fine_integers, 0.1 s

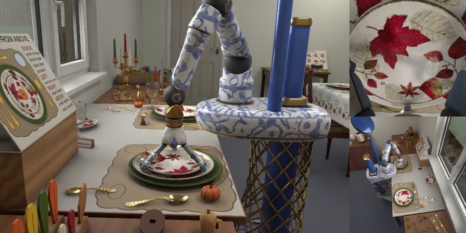R 314 291 11, -1 0 -100, 86 -51 -1, 142, tips 0 -113 125, 102 58 122, -101 57 123. Base. Camera 319 1305 457, 0 -97 -25, -100 0 2
31449,29068,1109,-27256,-15549,160,14210,0,-11324,12543,10247,5753,12203,-10094,5740,12346,0,0,0

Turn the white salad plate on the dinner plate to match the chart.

31162,28983,685,-28159,-14011,7,14210,0,-11191,12684,9647,5753,12603,-9594,5540,12746,-3,-8,-1
